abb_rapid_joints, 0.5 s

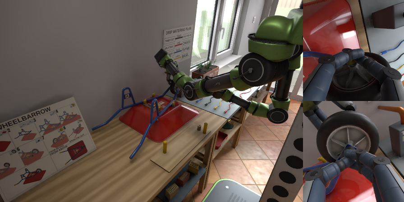R joints -14 -14 120 -117 25 -126, 584 -94 171, 98 -3 -20, -10 -94 -34, 0, tips 0 -7 139, 12 -7 140, -12 -4 142. L joints -18 50 63 53 -102 101, 674 -95 186, 3 -22 -97, -36 -91 19, 0, tips 0 10 143, 12 9 139, -12 -19 148. Torso joints 548. Base. Camera -59 967 730, 58 -66 -48, -75 -66 1
T_ROB_R: MoveAbsJ [-13.8,-14.2,120.0,-117.4,24.6,-126.0], vmax, fine, tool0;
T_ROB_R: g_MoveTo 0.0;
T_ROB_R: Set_thumb [0.0,-6.7,138.9];
T_ROB_R: Set_index [11.5,-7.0,139.6];
T_ROB_R: Set_middle [-11.5,-4.3,142.4];
T_ROB_L: MoveAbsJ [-18.3,49.6,62.8,53.0,-101.5,101.1], vmax, fine, tool0;
T_ROB_L: g_MoveTo 0.0;
T_ROB_L: Set_thumb [0.0,9.6,142.5];
T_ROB_L: Set_index [11.5,9.1,139.1];
T_ROB_L: Set_middle [-11.5,-18.9,148.3];
Set_torso [547.8];
Set_base [0.0,0.0,0.0];

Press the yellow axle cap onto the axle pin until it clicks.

T_ROB_R: MoveAbsJ [-13.8,-14.6,120.7,-119.1,25.0,-124.1], vmax, fine, tool0;
T_ROB_R: Set_thumb [0.0,6.5,132.5];
T_ROB_R: Set_index [11.5,-16.1,136.2];
T_ROB_R: Set_middle [-11.5,-16.8,134.5];
T_ROB_L: MoveAbsJ [-18.1,50.6,60.7,52.9,-101.3,100.7], vmax, fine, tool0;
T_ROB_L: Set_thumb [0.0,-10.4,131.6];
T_ROB_L: Set_index [11.5,13.6,135.8];
T_ROB_L: Set_middle [-11.5,12.7,133.8];
Set_base [0.0,0.2,0.0];
